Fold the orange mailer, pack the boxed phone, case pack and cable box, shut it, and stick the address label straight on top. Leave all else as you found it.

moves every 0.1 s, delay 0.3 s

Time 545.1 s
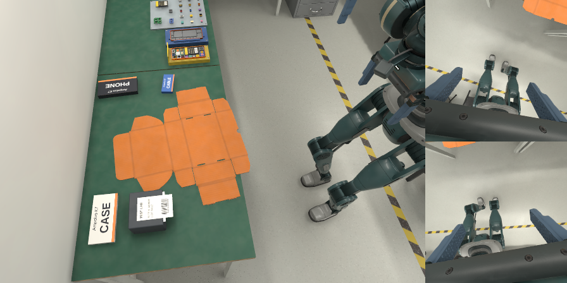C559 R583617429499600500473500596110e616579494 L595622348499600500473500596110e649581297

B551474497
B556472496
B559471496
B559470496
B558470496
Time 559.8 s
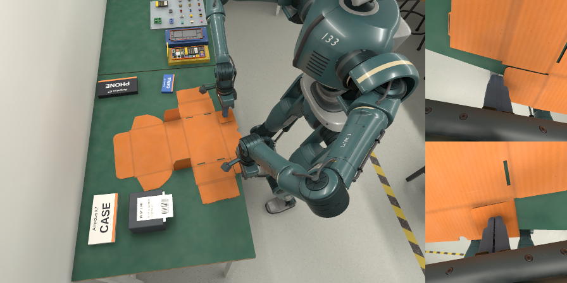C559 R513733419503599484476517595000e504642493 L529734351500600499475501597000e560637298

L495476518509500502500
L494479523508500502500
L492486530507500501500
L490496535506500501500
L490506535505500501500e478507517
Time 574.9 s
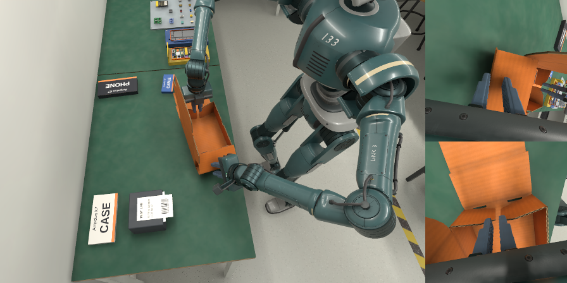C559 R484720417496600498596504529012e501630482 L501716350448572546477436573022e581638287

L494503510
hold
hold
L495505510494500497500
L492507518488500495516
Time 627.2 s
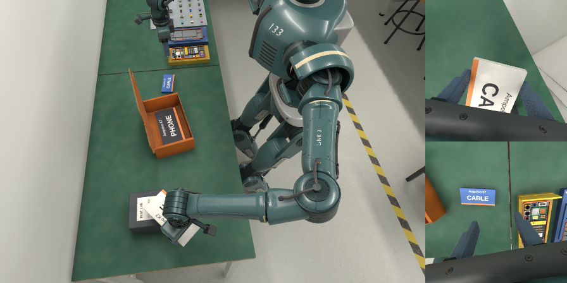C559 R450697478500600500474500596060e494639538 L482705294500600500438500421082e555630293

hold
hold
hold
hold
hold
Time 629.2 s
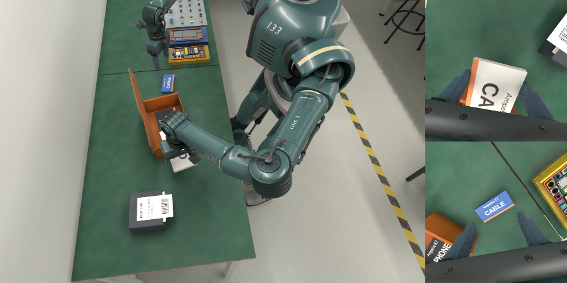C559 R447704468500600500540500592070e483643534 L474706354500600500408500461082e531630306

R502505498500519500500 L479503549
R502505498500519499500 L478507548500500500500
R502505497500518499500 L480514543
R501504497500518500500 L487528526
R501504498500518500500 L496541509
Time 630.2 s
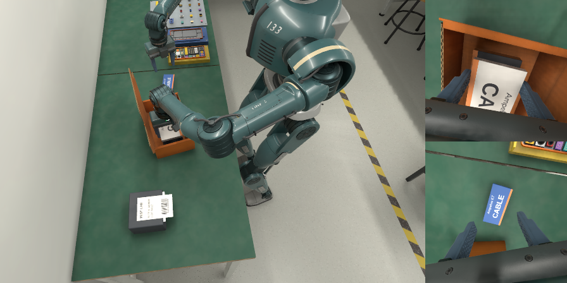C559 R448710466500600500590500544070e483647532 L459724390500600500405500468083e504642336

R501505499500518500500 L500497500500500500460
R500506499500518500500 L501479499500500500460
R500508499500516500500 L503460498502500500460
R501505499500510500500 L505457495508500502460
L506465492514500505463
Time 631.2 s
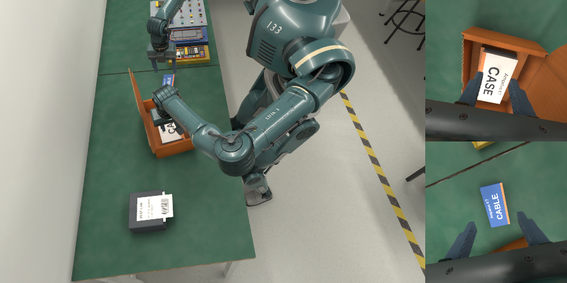C559 R449714465500600500600500498070e483650531 L462705385492598521405499468040e513636321

L512488473518500506500
L512487473518500506500
L510485473518500506500
L504482474518500506500
L497479475517501505500
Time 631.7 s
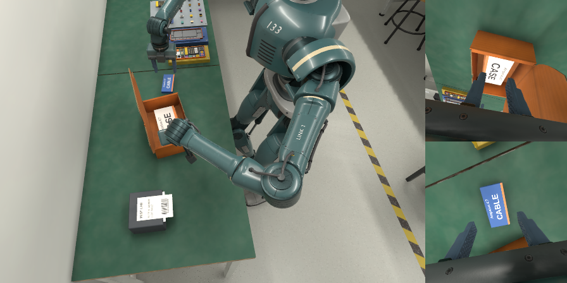C559 R449714465500600500600500498070e484650531 L469698371482584552405500468034e539639303

L488477481517501505500
L479475488518500506500
L473475495518500506500
L471475498518500506500e482508506
Re499497501 L470475501518500506500
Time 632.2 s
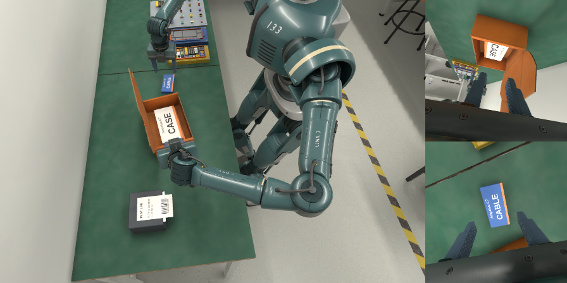C559 R449714465500600500600500498070e484650531 L467686358475560576405500468034e554642298

L470476504517500506500
L471480513514500505500
L474484520511500503500
L484491516506500502500
L495497506502499501500
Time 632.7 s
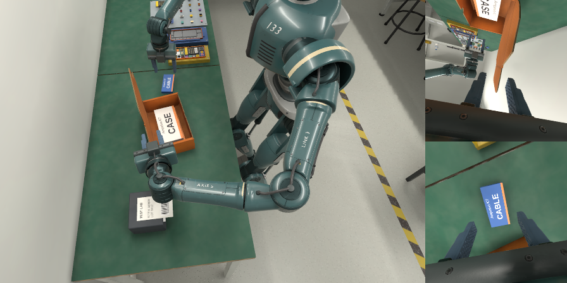C559 R449714465499600500600501498070e483649531 L452673358470529591405500469034e544648302

hold
hold
hold
hold
hold
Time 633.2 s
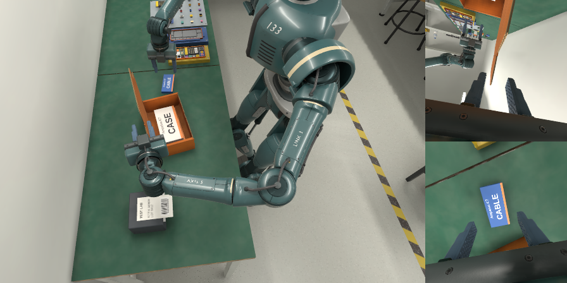C559 R449714465500600500600500498070e483649531 L446670364469521593405500468034e538651305

R499499500
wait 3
R500516500
R500532500500501500500
R501539500 L499500500
R500536500
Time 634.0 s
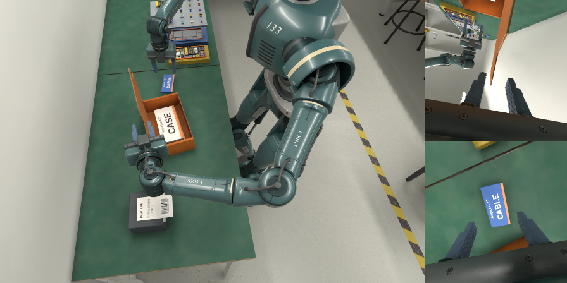C559 R449714465499600500600501498070e483649531 L446670364469521593405500468034e538651305

R500528500
R500519500
R500510500
hold
hold
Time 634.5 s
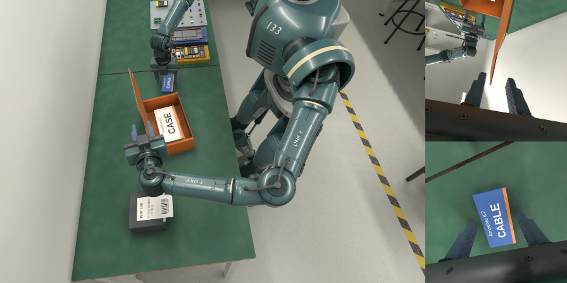C559 R449732465500600500600500498070e483656528 L446670364469521593405500468034e538651305

R500499500500500500475
hold
hold
hold
hold
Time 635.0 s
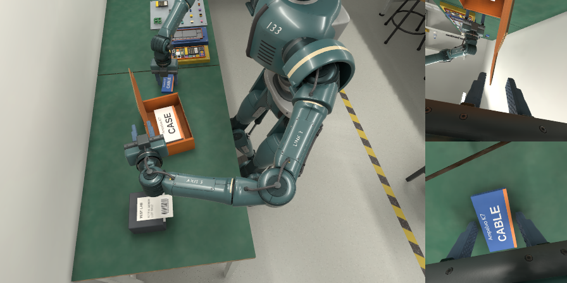C559 R449734465500600500600500498061e484657528 L446670364469521593405500468034e538651305

hold
R500500500500500500495
hold
R500498500
R500484500
R500468500
R500461501
R501461501
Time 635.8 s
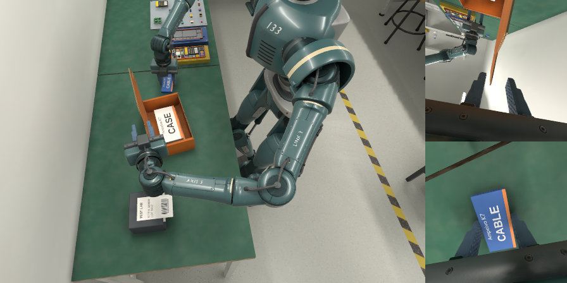C559 R449734465500600500600500498048e484657528 L446670364469521593405500468034e538651305

R500461500
R500464500
R500478500
R500493501
hold
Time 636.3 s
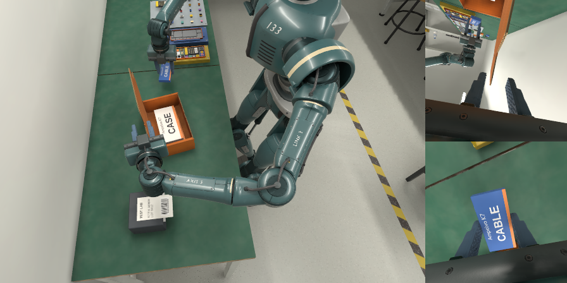C559 R449714465499600500600501497048e483650531 L446670364469521593405500468034e538651305

hold
R502500480500496500500
R504500460500492500500
R505499452500491500500e477505463
R505499452500491500500
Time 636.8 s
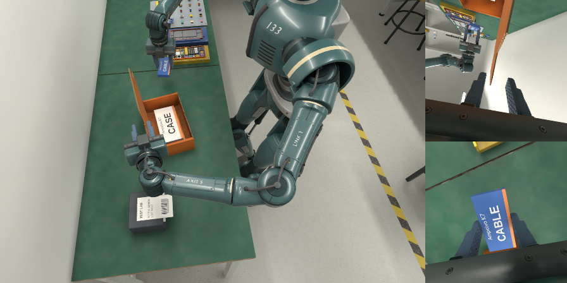C559 R449708465500600500600500498048e483648532 L446670364469521593405500468034e538651305

R505499453500491500500
R505500453499490500500
R504500453499490500500
R505500453500491500500
R505500453500491501500
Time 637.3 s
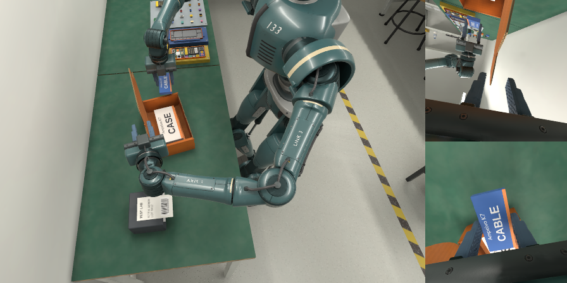C559 R452708439500600500599500515048e472651513 L446670364469521593405500468034e538651305

R505502454499491501500 L500500501
R506505454499494500500 L501500507
R506511458 L501500514
R504524474 L498500516
R501535491 L495500517500499500500
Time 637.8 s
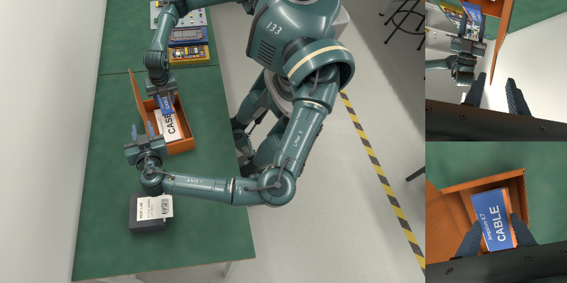C559 R454709413500600500595500532048e467653490 L446670364469521593405500468034e538651306

R500533500 L494500517
R500523501 L495500516
R500512500 L497500509
L499500503
hold
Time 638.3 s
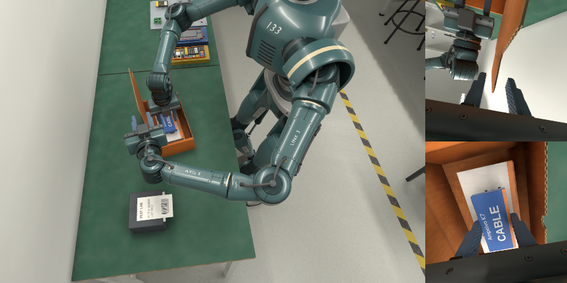C559 R455723404500600500595500532048e469659477 L444670373468521592405500468034e536652307

R500500500500500500511 L500500500500500500466
hold
hold
hold
hold
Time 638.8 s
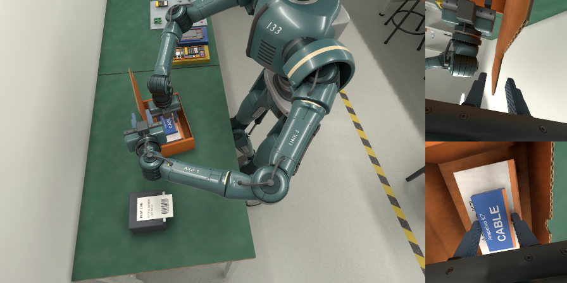C559 R455725404500600500595500533056e470660477 L444670375468521592405500468028e535652308

hold
hold
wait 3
R501479503
R502459507500499500500
R500458512500495502500
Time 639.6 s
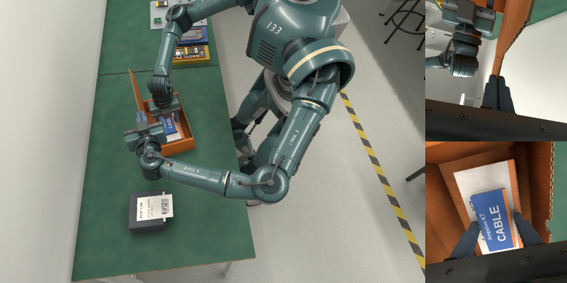C559 R455725404500600500595500532059e470660477 L444670375468521593405500468002e535652308

R498470515500490503500
R497481516499486505500
R496487515499483506500 L500500500500499501500
R496491515499482506500 L505500502498499508500
R496492516499482506500 L510500503495500515500
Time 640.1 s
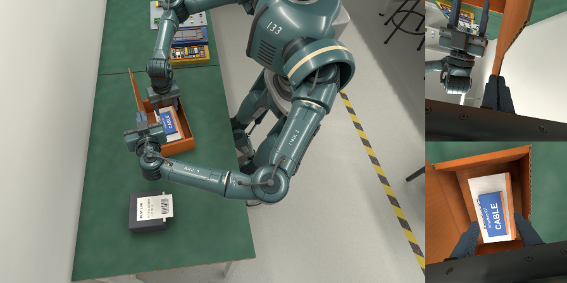C559 R455709409497600500592503539059e467652483 L444670375468521593405500468002e535652308

R496493517499483506500 L512500504494500518500
R496493516499483506509 L512501504494500519500
R496493516499482506500 L512501504493500519500
R496493516499482506500 L511502504493500520500
R496493516499483506500 L508502503493500520500
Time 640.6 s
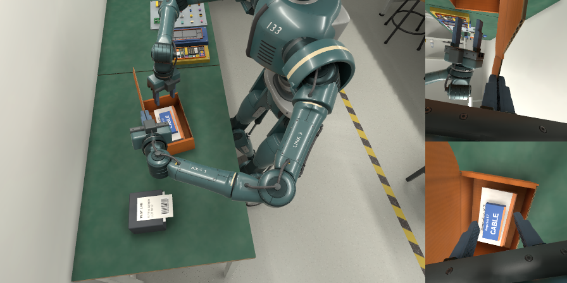C559 R453703417487599495573513567059e466648495 L447670376464520591407482468002e540653306

R496493516499483506500 L506502502493500519500e511505498
R495493515499482506500 L505503502493499519500e510506499
R494493514499482506500 L505504502493499520500e510508500
R493492514499483507500 L504504501493500520500e509509501
R492492514499483507500 L503504501493500519500
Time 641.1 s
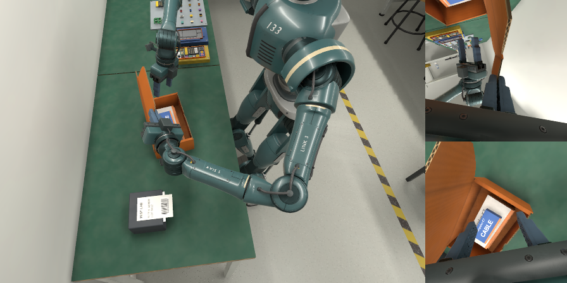C559 R451699426478597487545522587068e469645508 L453671378458518589420447473002e547657304

R491492513499482506500 L503504501493499520500
R489492512499482506500 L503505501493499520500
R488491510499483506500 L503505501493500519500
R488491509499483506500 L502505502493500519500
R487491508499482507500 L502505502493500520500
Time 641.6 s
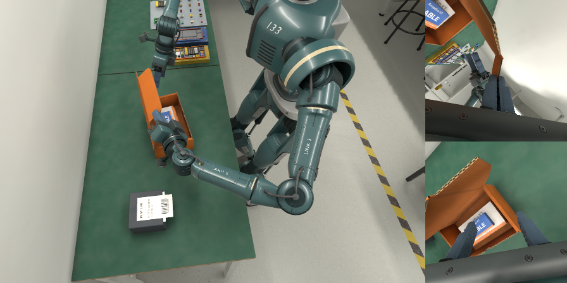C559 R447695434473594477511526596068e474641520 L455674378453512587443420481002e552662305

R486492507499482507500 L502505501493499520500e509521511
R485492507499483506500 L501506500493499520500e509527515
R485491506499483506500 L500506500494499519500e508529519
R485491505499482506500 L500506501494500519500e507532524
R485492505499483506500 L500504501494500519500e506541537
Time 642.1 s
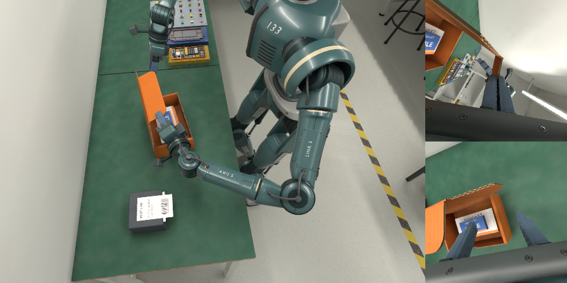C559 R440691439471590466476527593068e479639528 L457677379449506586475404492002e556671308

R488494504499487505500 L499504501495499515500e504541542
R492496502499491504500 L498503500496499511500e501534542
R494497501499492503500 L499501500497499509500e497530545
R494497501500493503500 L498498500497499510500e490532561
R492498500500493503500 L498501498498498507524e483529574
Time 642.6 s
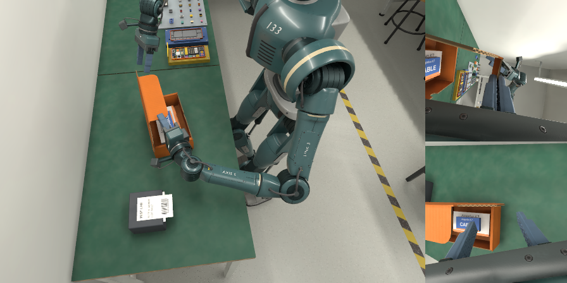C559 R433687441474587457448525582068e481637532 L457680379449499586505400502002e559689324

R489500494499491503500 L499501495502498497500e487516550
R486503489499490503500 L501500493503499488500e495503512
R490503490500494502500 L502498489496500490500
R497501496500498501500 L504499487488500497500
L506501487483501500500
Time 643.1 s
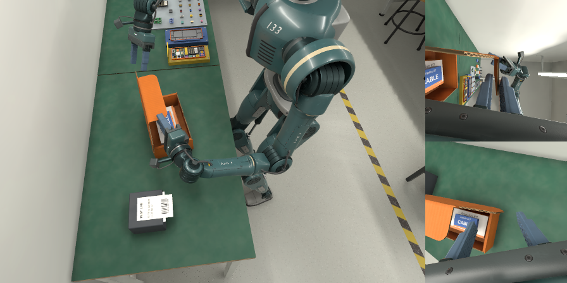C559 R428685441477584452433522571068e480638531 L457680379449497586515401505018e554703353

L506501488482501501540
L505501488482501501540
L504501488482501500540
R500500500 L503500487482501500532
L503501487483502500500e496489483
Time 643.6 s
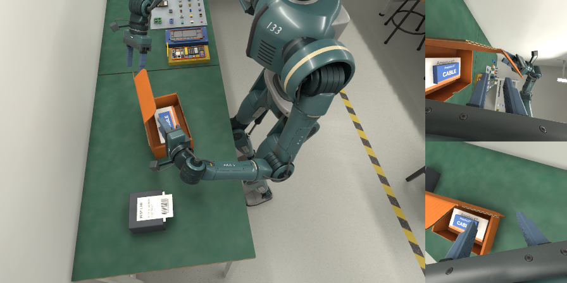C559 R426686439478584450429521567068e479638529 L459680372449519584507404526026e554700343

L503501487483502501500e495489485
L501500486482501501500
L500500486482501500500
L499500486482501500500
L498500486483501501500
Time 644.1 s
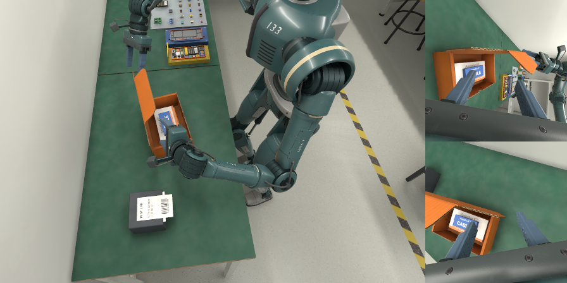C559 R426686439478584450429521567068e479638529 L461681365451545575509418556068e553694332

L496500487483501501500
L493502489482501500500
L491504492482501500500e486490495
L491506497482501500500
L492508502483501500500
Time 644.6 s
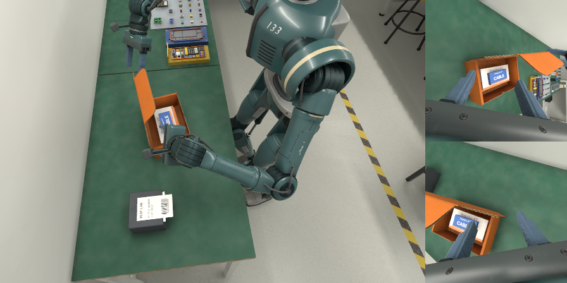C559 R426686439478584451429521567068e479638529 L460681357451567556511441580068e549686324

L492508503482501501500
L493507503483501501500
L496504502490501500500
L498501501
L500500500500500500500
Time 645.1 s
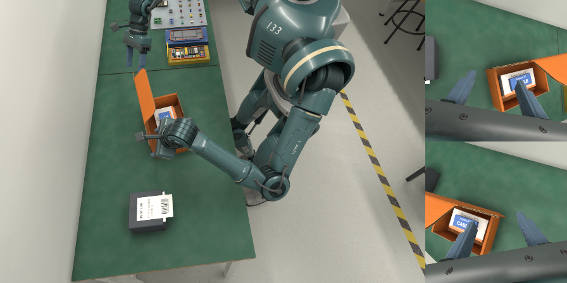C559 R426686439478584451429521567068e479638529 L455684356452582532513471595068e542681322

hold
R500501498 L499501502
R501504489500501500500 L491505509500501500500e494496500
R502508480500502500500 L484508516500502500500e488494502
R499507480 L483506514
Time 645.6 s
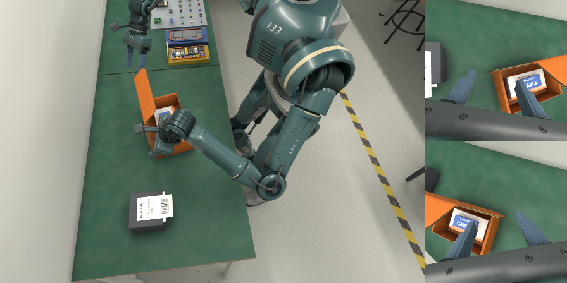C559 R426686439478584450429521567068e479638529 L454685357452584524514480597068e540680322

R496503485500501500497 L486503509
R497501492 L492501505
R500501498500500500490 L498501502500501500487
R502501503 L504501499
R504501507500500500485 L508502497500500500477
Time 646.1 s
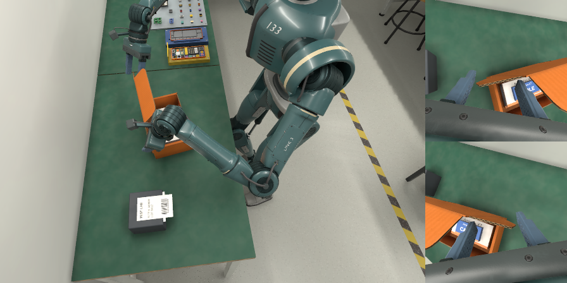C559 R425689431477584451430521569065e475640523 L447688362452584525515480597068e535678324

R507501508500501500500 L511501498501499500500
R509501506499502499481 L511500500502498500481
R511500504499505497500 L510500502503494499500
R511499501498508495490 L509500505505491497490
R511499498497511493490 L508500507506488496490
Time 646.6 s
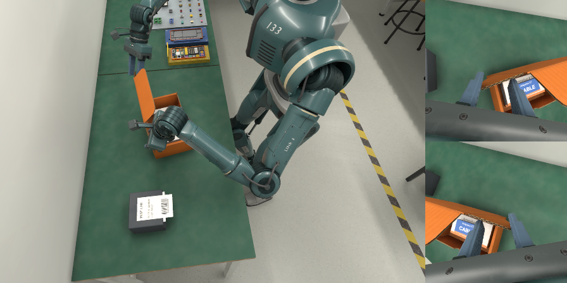C559 R427689432476584451431521569041e476640525 L449689362453584526516479597042e537679323

R510499496496513492490 L506499509507487496490e500509509
R508498495495515491500 L504499510509486496500e499510512
R507498495495515490500 L503499509510485496500
R506498494495512491500 L502499508509488496500
R505499495495509493500 L501500506508491496500
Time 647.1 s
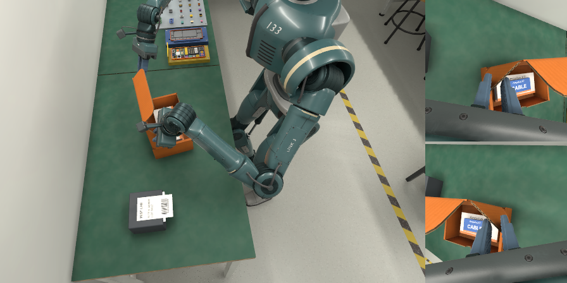C559 R433689432477584451445530578016e478640527 L454688365452584526498470595016e539682324

R504499496496508493500 L500500506507492497500
R504500496496508493500 L501500506507492497496
R506501495495509491500 L502502508510491496509
R509503494494510488505 L504503511512490494510
R510504493494510486500 L504505512513490492505
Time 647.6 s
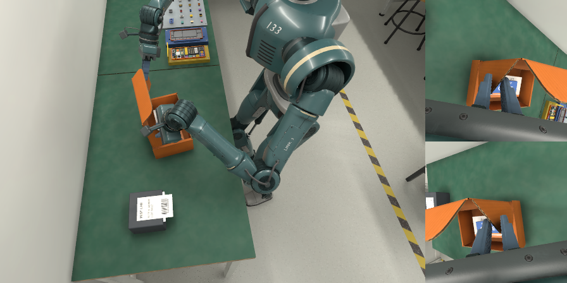C559 R436689430478583449468543584016e477641526 L455688369453583528476457587016e538685329

R509506493494509487493 L503505512512492494490e502511513
R511508497494505498494e506503508 L506507510506495503500
R513510503494502510500 L511510505499498511500
R514513506494501515500 L514513504495499515500
R513514506495501516500 L513514503494500516496
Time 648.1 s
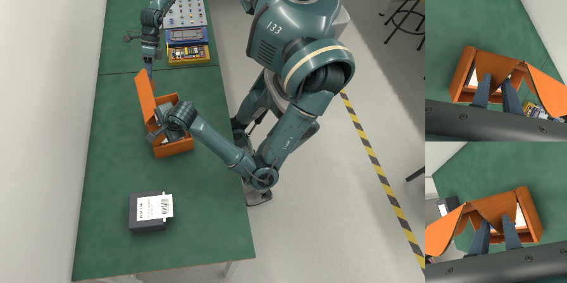C559 R440690426486581444492556583021e477644526 L456689375455581538458444572019e539689334

R511515506495501516495 L511515503494500516500
R510516505494500516500 L510515502495499516500e544511505
R509516505494500516500 L509516502495499516500e545510508
R508516505495501515500 L508516501495500516500e543506507
R506513501495500511500e524532506 L506514500496500512500
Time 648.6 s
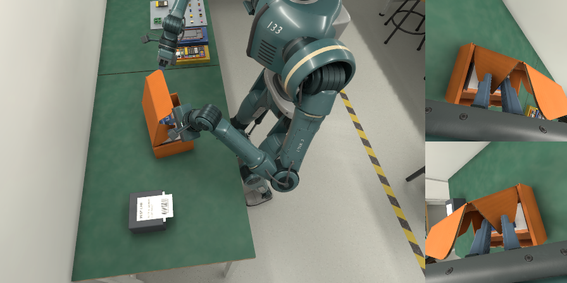C559 R447695428465568436477561576019e485648534 L463694378434568532474440575018e558696333

R503510502496501508500e531540504 L503511500497499508500
R501508501497501508500e536545500 L502510499497499507500
R500507502498501508500e541547496 L502509499497500507500
R498507505499502506496e538537496 L501508499498500505500
R497505506499502503508e523519497
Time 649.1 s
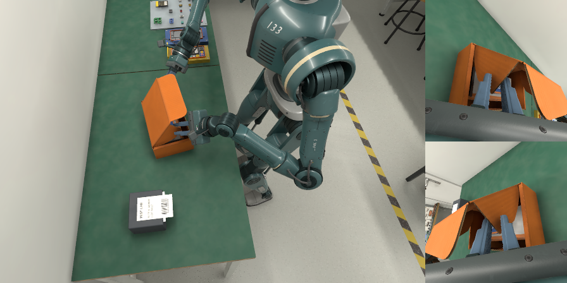C559 R452701428451551430462560570017e498663539 L468700379419552527489441580018e577699337

hold
L499503499500500500500
hold
hold
hold
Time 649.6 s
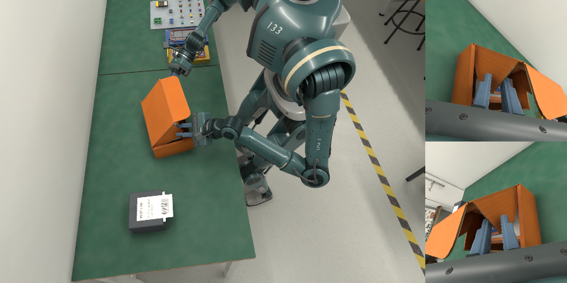C559 R453703429446545429457558570017e512678537 L469703380415546525493443582018e582699339

R499500503500501499510
R501498507e506499504
R508492515e516495512
R511487522500499499500e517486519
R501486522504497494500e494468520
R486487518508494488540e471457514 L498502498
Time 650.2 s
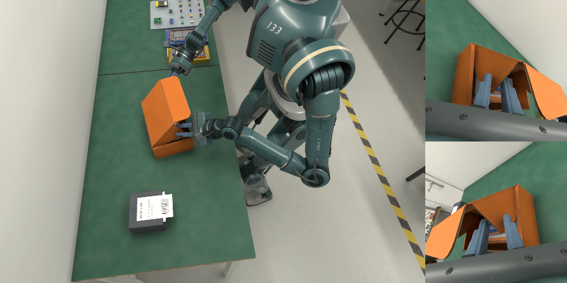C559 R453703431446546430458558570028e513677538 L469703380415546525494443582017e583699339

R476488513510493485540 L498502498
R473489507509493484540
R475491495509493484540
R479494484509492484540
R490500474509492484540
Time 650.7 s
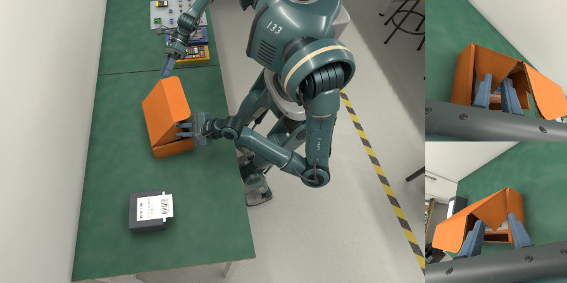C559 R450696441458560431462557573045e507662546 L469703380415546526494443582017e583699339

R500504469509493485500
R506508468510493485500
R508511469510493485500
R510516471510493485500
R510519476509494486500 L499502498500500500511
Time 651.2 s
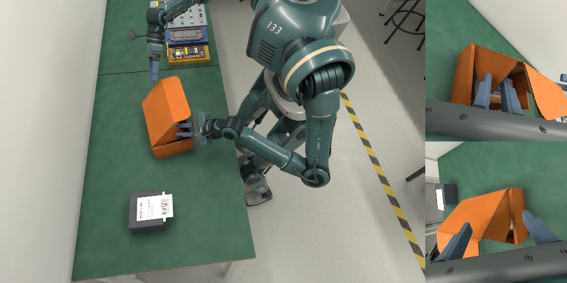C559 R442694432488578439468555577090e488665528 L469703380415546526494443582017e583699339

R506514486505496491500 L501502498
R501507495 L505501498500500502500
R501506500 L517495496499500504500e523495500
R501508500 L526489492e530490496
R501511499 L519481488499501496500e508489484
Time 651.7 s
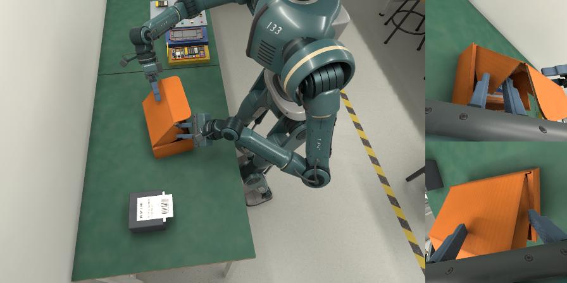C559 R447702419516586452473550582103e477667508 L469703379415546525493442582028e583699338

R501513498 L508474489499502488472
R501514499501500500500 L503474499498502484500
R500513500 L504477512498503483500
R500509500 L505485524499503483500
L505493530499502483500
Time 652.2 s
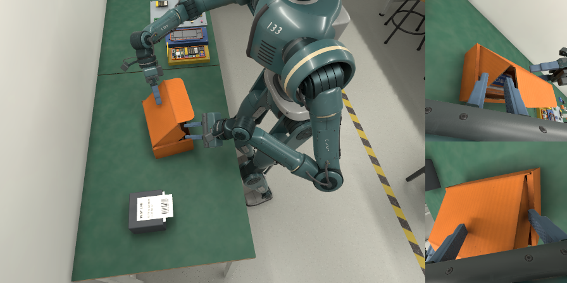C559 R447706418516586452473551582104e478669507 L477696375417550526492444582027e588694332

L505497534499502482500
R501503501 L504498535499503482500e440495514
L502502535499503483500e444486508
L500506534499503484500e450483507
L495511537499502489500e459483506
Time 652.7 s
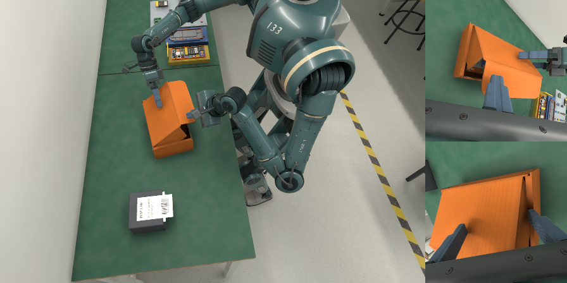C559 R447709418516586452473550582103e478669507 L480688387439574528479451584000e557696335

L492515538e469483504
L494519525501500499500e487489496
L496521508e503497492
L495521499e510503493
L492520497e510504496
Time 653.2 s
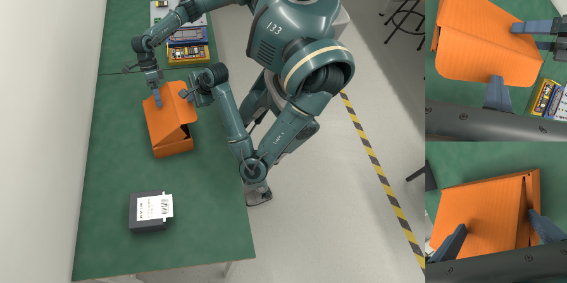C559 R447709418515586452473550582103e478669507 L479692407458586527471459586000e532688338

L490517496
L488515495
L486512495
L487509495
L491504496
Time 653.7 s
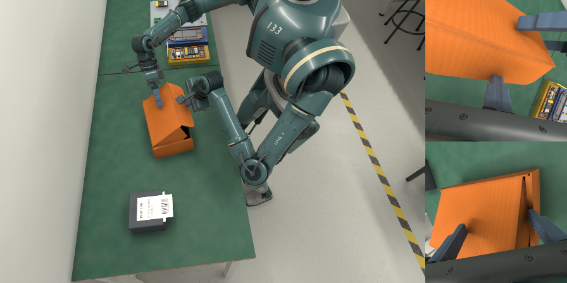C559 R447709418515587453472550582103e478669507 L475702409458586529472457586000e535688336

L495501498
hold
hold
R504506500506501501500 L498503499
R508509499512502503500 L499507499
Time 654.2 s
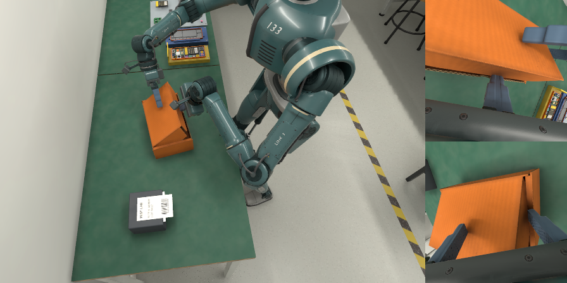C559 R447709418515587453472550582103e478669507 L471706407458586529471458586000e535688335

R509511499515501504500 L500507499
R508511499515500504500 L502503497
R506511499513500503500 L512494485
R505510499511500503500 L522486471500498501500e523494476
R505510499511501503500 L518485462502492501500e530494473
